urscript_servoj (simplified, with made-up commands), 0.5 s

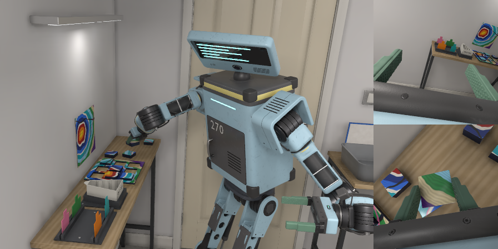R joints 91 -14 117 126 -25 -46 115, 260 -599 85, 17 -65 -74, -96 -27 1, 54. L joints -24 27 68 111 128 -83 117, 230 506 258, 77 -63 -7, -63 -78 5, 110. Torso joints 507. Base. Camera 919 1077 782, -49 -82 -31, -87 50 5
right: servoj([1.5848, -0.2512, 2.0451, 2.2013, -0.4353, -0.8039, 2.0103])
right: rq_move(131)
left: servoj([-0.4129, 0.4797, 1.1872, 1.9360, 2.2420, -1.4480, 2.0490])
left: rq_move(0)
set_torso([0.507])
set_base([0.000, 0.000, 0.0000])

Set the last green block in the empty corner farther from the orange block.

right: servoj([1.4414, -0.2689, 1.9804, 2.2939, -0.2885, -1.2156, 1.7465])
right: rq_move(154)
set_base([0.000, 0.000, 0.0002])
